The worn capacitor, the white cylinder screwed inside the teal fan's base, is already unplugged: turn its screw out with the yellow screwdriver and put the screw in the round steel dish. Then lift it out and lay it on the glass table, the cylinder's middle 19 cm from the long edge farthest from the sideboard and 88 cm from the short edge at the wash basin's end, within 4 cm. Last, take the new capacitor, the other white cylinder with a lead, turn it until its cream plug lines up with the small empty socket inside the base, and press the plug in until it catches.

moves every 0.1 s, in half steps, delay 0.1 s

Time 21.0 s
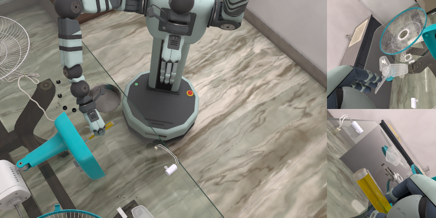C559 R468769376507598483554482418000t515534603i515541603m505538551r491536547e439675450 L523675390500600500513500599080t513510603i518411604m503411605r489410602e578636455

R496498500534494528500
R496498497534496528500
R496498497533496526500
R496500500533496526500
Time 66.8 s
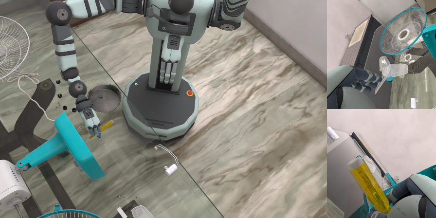C559 R466768373523584450541445427000t513533603i515540603m505539552r491536547e427692458 L523675390500600500513500599080t513510603i518411604m503411605r489410602e578636455

R501500502471504478500
R501500502482502487500
hold
hold
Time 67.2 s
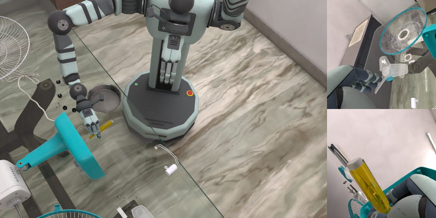C559 R466768373532571437531429436000t513533603i515540603m505539552r491536547e426703459 L523675390500600500513500599080t513510603i518411604m503411605r489410602e578636455

R503498501
hold
R499498498
R498498496504498503500
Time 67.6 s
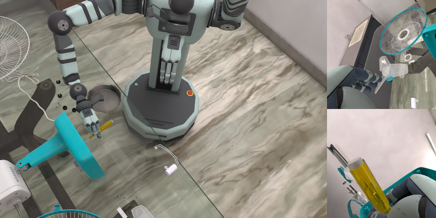C559 R466768373532571437531429436000t513533603i515540603m505539552r491536547e426704459 L523675390500600500513500599080t513510603i518411604m503411605r489410602e578636455

R497498495515498513500
R498500496528496520500
R498498496531496522500
R498500496532496524500
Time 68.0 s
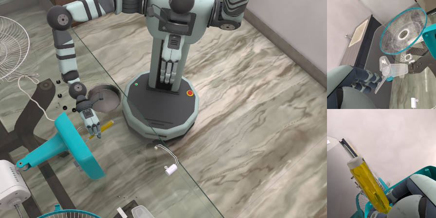C559 R466768372526581447539441429000t513533603i515540603m505539551r491536547e426698458 L523675390500600499513501599080t513510603i518411604m503411605r489410602e578636455

R496500497534496523500
R497500499534496523500t503528485
R496500500532498524500
R496500500532496524500i505479487
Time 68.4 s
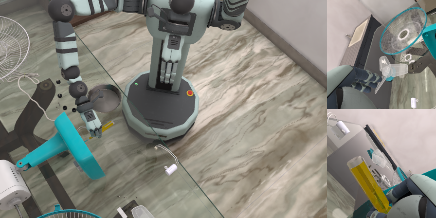C559 R466769373514593465548463421000t514533603i515540603m505539551r491536547e431685455 L523675390500600499513500599080t513510603i518411604m503411605r489410602e578636455

R496500500534496523500
R496500500534496523500
R496500500535498525500
R496500500535498525500
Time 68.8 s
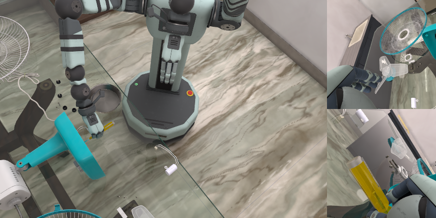C559 R465769374497599490555493417000t514533603i515540603m505539551r491536547e440676449 L523675390500600499513501599080t513510603i518411604m503411605r489410602e578636455

R496500500532498524500
R496500500532496524500
R494500501535496525500
R494500501534498523500
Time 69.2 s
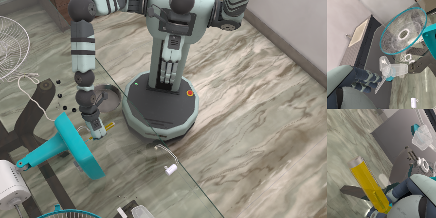C559 R464769374480597512556522420000t514533603i515540603m505539551r491536547e452671442 L523675390500600499513501599080t513510603i518411604m503411605r489410602e578636455

R494500501532498524500
R494500501533498526500
R494500501535498525500
R494500501534498523500
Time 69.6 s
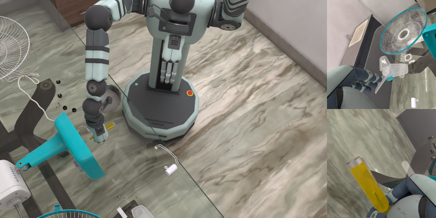C559 R463769375463587533552549430000t514533603i515540603m505539551r491536547e466673435 L523675390500600499513501599080t513510603i518411604m503411605r489410602e578636455

R494500501532496524500
R492500502532496524500
R493500504532498524500
R493500504532498524500t502528485
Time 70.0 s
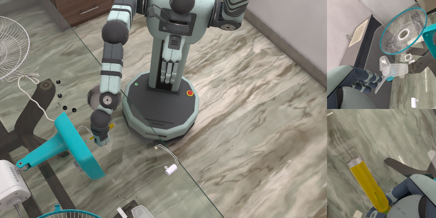C559 R462769376448570550544571445000t515533603i515540603m505539551r491536547e480682429 L523675390500600499513501599080t513510603i518411604m503411605r489410602e578636455

R494498501532498524500
R494498501529498522500
R495498503518498513500t501528485
R494498505
